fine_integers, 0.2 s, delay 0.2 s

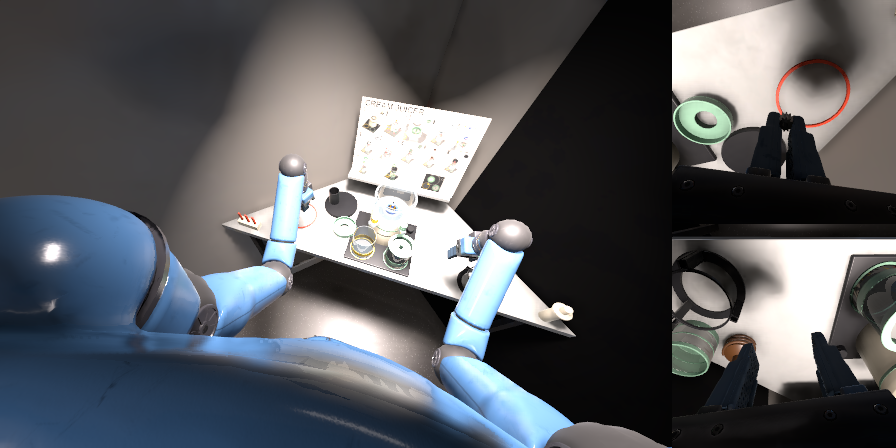R 522 -256 973, 25 5 -97, -18 98 0, 56. L 558 308 956, 13 4 -99, 40 91 9, 12. Base. Camera 98 23 1625, 53 18 -83, 32 -95 0
52234,-25630,97320,-2601,28748,351,5568,55764,30794,95617,6196,29540,985,1188,0,0,0

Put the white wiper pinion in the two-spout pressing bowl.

52413,-34517,92872,-2518,29210,341,5568,56227,22016,100059,3675,28290,616,0,-8,-4,3
